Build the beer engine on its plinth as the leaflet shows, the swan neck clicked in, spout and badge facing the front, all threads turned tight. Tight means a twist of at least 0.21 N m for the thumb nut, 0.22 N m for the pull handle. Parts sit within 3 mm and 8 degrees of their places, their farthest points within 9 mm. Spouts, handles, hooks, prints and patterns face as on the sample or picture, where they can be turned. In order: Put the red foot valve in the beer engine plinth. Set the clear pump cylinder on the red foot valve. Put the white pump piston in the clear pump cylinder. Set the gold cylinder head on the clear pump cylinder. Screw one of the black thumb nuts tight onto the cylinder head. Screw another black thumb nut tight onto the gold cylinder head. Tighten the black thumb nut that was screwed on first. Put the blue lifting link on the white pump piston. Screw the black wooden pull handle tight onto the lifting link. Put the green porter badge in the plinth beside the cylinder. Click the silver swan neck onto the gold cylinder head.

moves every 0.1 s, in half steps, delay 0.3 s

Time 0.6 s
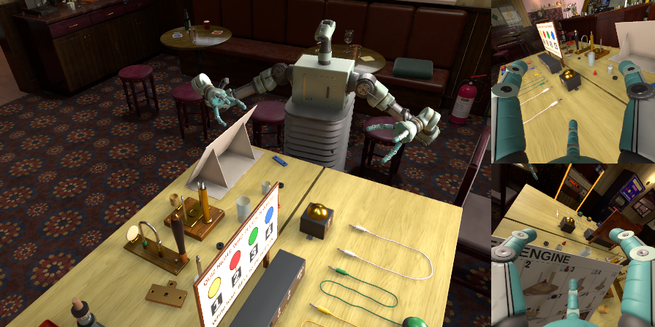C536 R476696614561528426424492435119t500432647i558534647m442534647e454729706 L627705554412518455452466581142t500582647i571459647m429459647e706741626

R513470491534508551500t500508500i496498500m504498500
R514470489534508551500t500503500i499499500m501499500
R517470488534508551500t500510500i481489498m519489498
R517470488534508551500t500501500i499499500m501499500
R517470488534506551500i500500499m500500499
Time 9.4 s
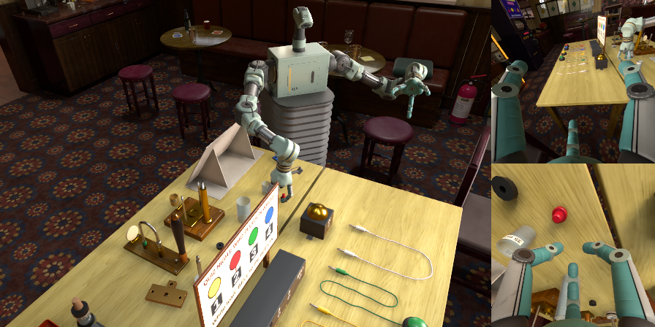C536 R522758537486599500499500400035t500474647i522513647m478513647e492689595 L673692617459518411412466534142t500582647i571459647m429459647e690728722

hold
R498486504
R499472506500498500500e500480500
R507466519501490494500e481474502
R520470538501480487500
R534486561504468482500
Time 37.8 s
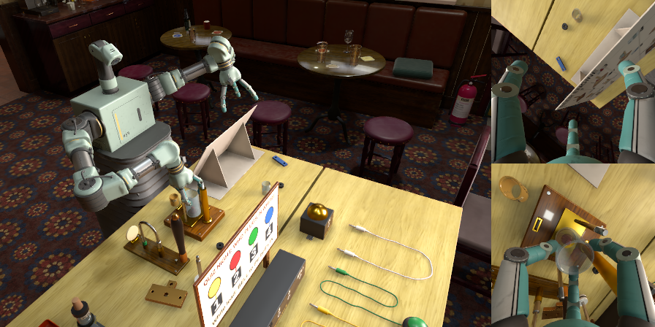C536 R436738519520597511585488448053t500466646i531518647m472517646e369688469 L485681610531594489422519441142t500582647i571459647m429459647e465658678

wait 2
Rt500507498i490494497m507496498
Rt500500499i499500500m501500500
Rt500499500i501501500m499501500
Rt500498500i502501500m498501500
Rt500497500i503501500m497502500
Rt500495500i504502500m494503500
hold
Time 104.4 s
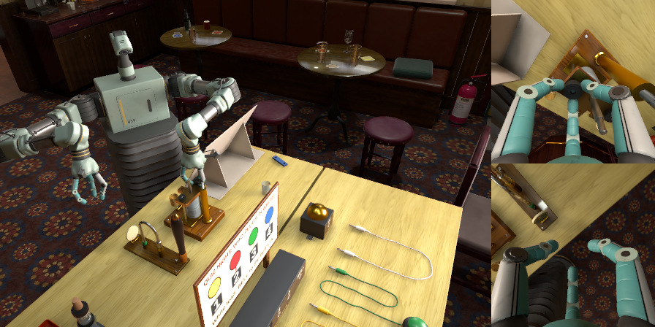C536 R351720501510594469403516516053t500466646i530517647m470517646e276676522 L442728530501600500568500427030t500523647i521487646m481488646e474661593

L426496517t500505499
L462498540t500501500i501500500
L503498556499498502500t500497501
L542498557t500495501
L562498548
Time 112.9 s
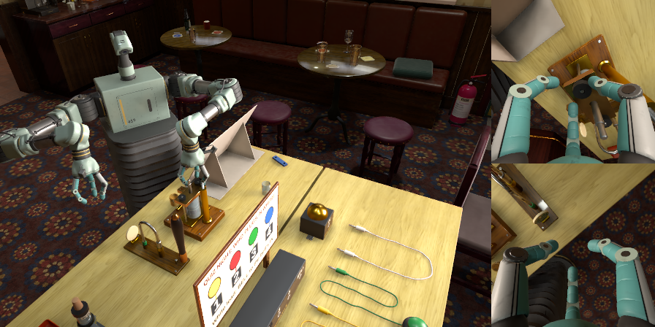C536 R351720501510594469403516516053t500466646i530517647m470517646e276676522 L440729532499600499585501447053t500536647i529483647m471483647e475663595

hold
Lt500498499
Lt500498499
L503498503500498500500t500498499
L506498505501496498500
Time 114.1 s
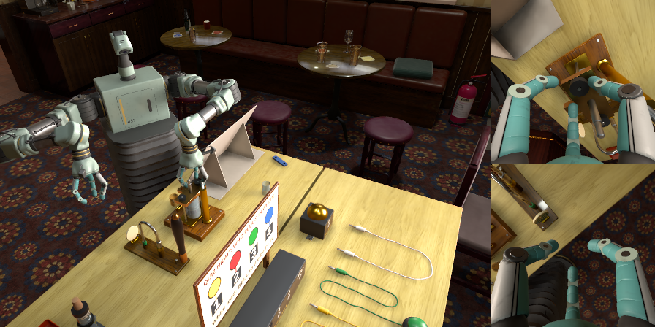C536 R351720501510594469403516516053t500466646i530517647m470517646e276676522 L439729531500600500585500448054t500535647i530483647m470482647e474663593

L499498556t500500499
L540498558t500501500
L561498550
L567500526
L564500500t500507502
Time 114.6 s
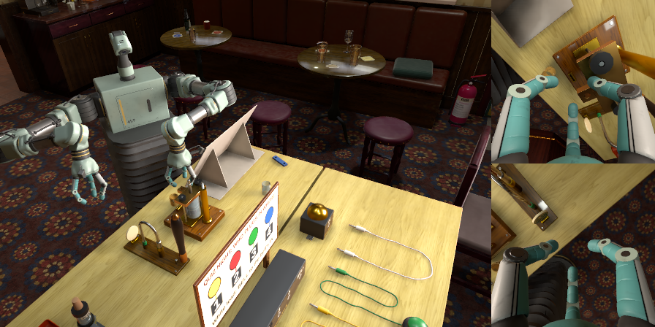C536 R351720501511594469403516516053t500466646i530517647m470517646e276676522 L428729534500600500585500448053t500534646i530483647m470482647e471662591

L541502473t500509502
L511500452t500510502
L475500449t500508502
L446498455500500500500t500504501
L433498478
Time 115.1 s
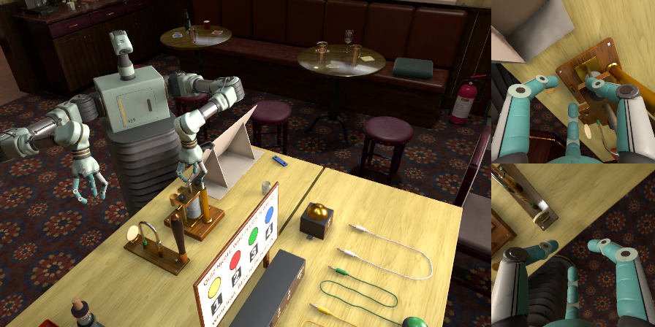C536 R351719502510594469403516516053t500466646i530517647m470517646e276676522 L439729539500600500586500448052t500532646i530483647m470482647e478662597

L435498503t500495499
L460498530t500492499
L490498550t500491499
L529498553
L555498547
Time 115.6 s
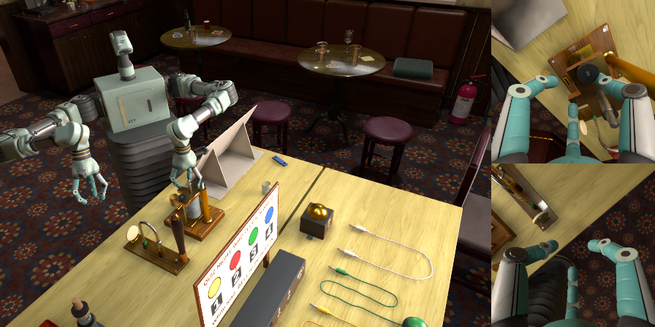C536 R351720501510594469403516516053t500466646i530517647m470517646e276676522 L432729531500600500586500449059t500543648i530483647m470482647e471663590

L565498525t500502500
L565500501t500506501
L541500473t500509502
L511500452t500510502
L473498448t500508501
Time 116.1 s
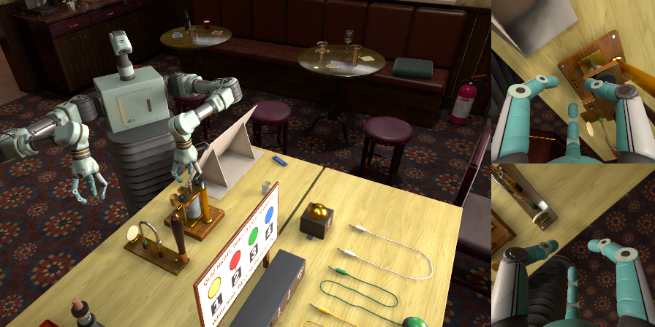C536 R351719501511594469403516516053t500466646i530517647m470517646e276676522 L435729539500600500586500448049t500528645i530483647m470482647e477662596

L446498455
L433496478
L435496503t500495500
L459496532t500492499
L490498550t500491499
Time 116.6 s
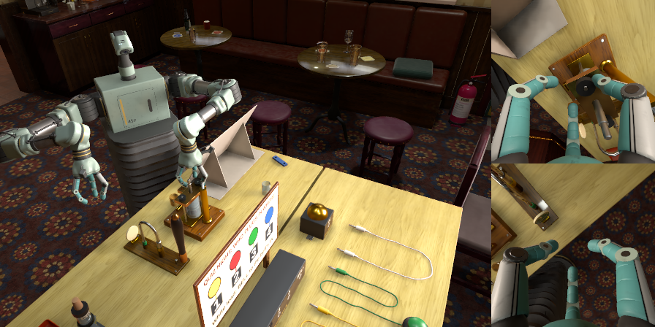C536 R352720501510594469403516516053t500466646i530517647m470517646e276676522 L438729533500600500586500449058t500541647i530483647m470482647e473663593

L529498553t500496499
L554498545
L566500523
L565500501t500506502
L541500473t500509503
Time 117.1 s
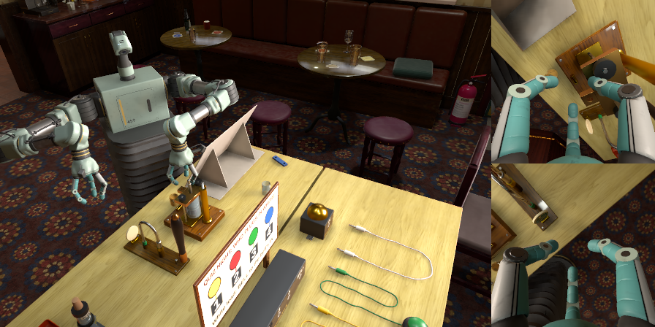C536 R351720501511594469403516516053t500466646i530517647m470517646e276676522 L430729536500600500586500448052t500533646i530483647m470482647e473662593

L514500454t500510503
L496500456t500509502
hold
hold
Lt500499500
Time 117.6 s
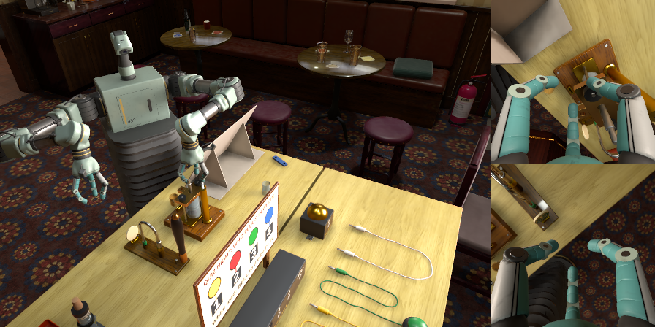C536 R352719502510594469403516516053t500466646i530517647m470517646e276676522 L440729538500600500586500449052t500532646i530483647m470482647e477663596

Lt500498499
Lt500496499
Lt500495499
L499496502t500498499i498501500m502501500
L504496500i491505500m509506500
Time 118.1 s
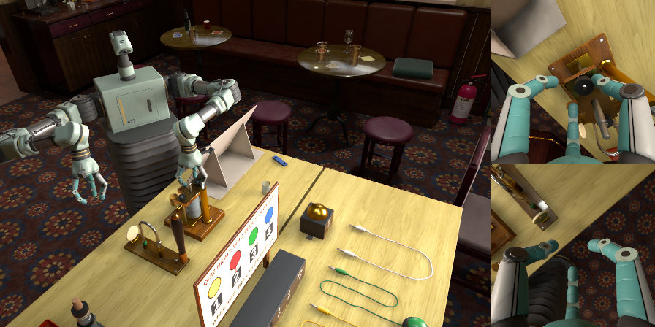C536 R351720501510594469403516516053t500466646i530517647m470517646e276676522 L439729533500600500586500449057t500540648i530483647m470482647e474663594

L511496496i489506500m511506500
L519498491i489507500m511507500
L525500489t500498500i497502499m504502499
L521502492t500489498i491505495m509505495
L515500496500502500500t500495500i495503500m505503500
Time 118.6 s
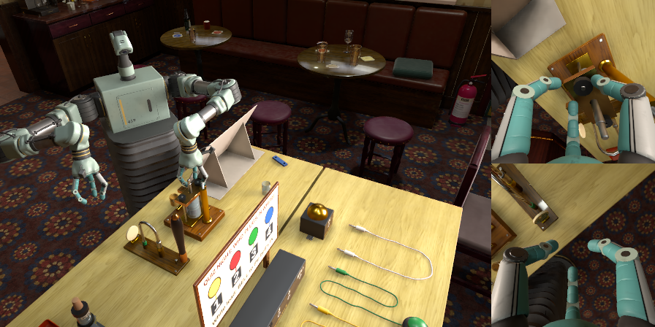C536 R351720501510594469403516516053t500466646i530517647m470517646e276676522 L439729533500600500586500449050t500539647i525485647m474485647e474663594

Lt500490500i498501501m502501501
Lt500490501i503499501m496498502
Lt500489500
L502500501500502500500t500493500i497503499m503502499
L501498503500518500500t500494496i485510493m515509493
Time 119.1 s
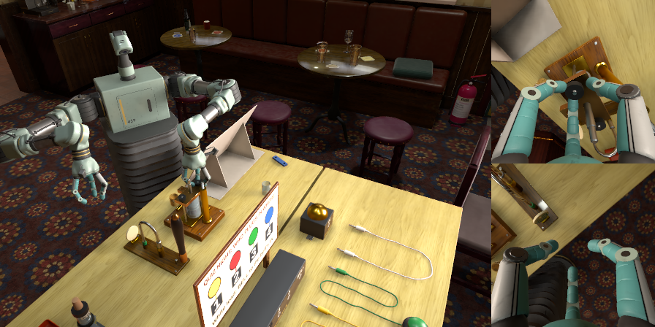C536 R351720501510594469403516516053t500466646i530517647m470517646e276676522 L442729531499600500586501448030t500531646i516489647m484491647e474663593

L498498504500538500500t500491494i480513489m520511489
L501498503498558499500t500489494i479514488m520511489
L502496501498570499500t500486493i478514486m522511487
L502496501498576499500t500484492i475515484m524512485
L502496501500578500500t500481490i473517481m527514482
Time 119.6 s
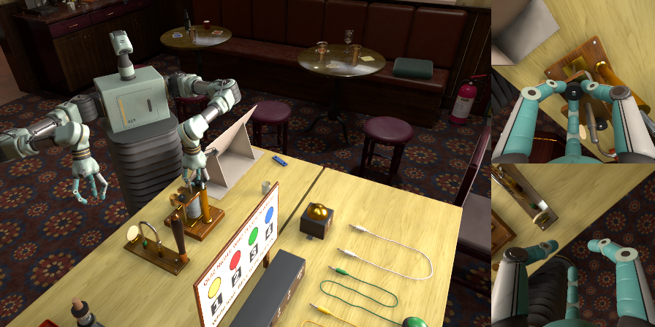C536 R351720501510594469403516516053t500466646i530517647m470517646e276676522 L442730531500600501583501444023t500522646i516489646m484492646e474663593

L502496501500578500500i471518479m528515480
L502496501499578502500t500481490
L502496501497578501500
L500496500497578501500i472519479
L500494500498562499500
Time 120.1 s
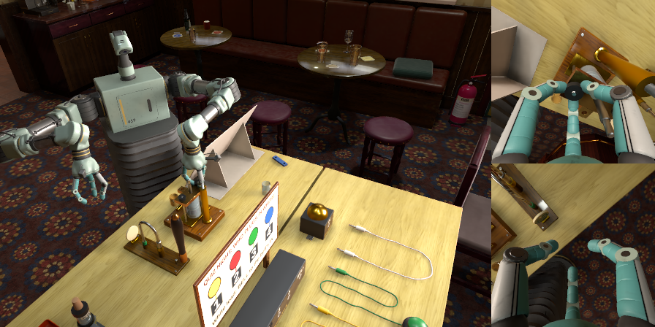C536 R351720501510594469403516516053t500466646i530517647m470517646e276676522 L442730531500600501545501411021t500521645i515490646m485492646e473661593

hold
hold
hold
hold
hold
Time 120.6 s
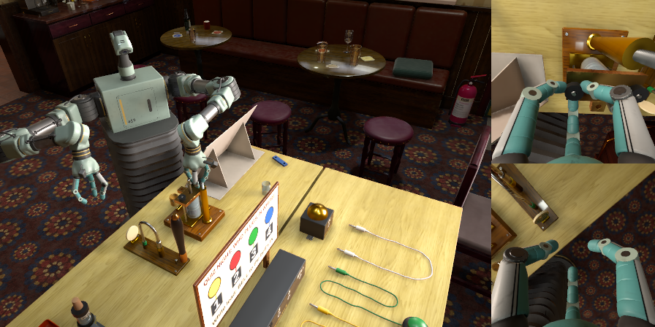C536 R351720501510594469403516516053t500466646i530517647m470517646e276676522 L443730531500600501501501400021t500521645i515490646m485492646e473660593

L501498503500500500500
hold
hold
hold
hold
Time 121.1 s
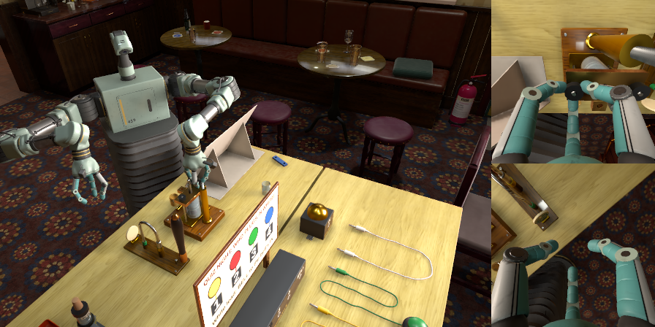C536 R351720501510594469403516516053t500466646i530517647m470517646e276676522 L443730531500600501499501400021t500521645i515490646m485492646e473660593

hold
hold
hold
Lt500482491i473519480m526515482
Lt500491496i486510492m514508493
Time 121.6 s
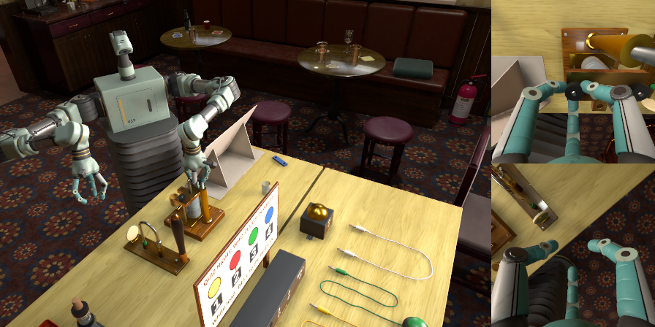C536 R351720501510594469403516516053t500466646i530517647m470517646e276676522 L443730531500600501499501400021t500521645i515490646m485492646e473660593

L500496500497502501500t500501500i499500500m501500500
L499494497t500501500i501499500m499499500
Lt500502500i502499500m498499500
Lt500503500i502499499m497499499
Lt500505500i506498499m492496499
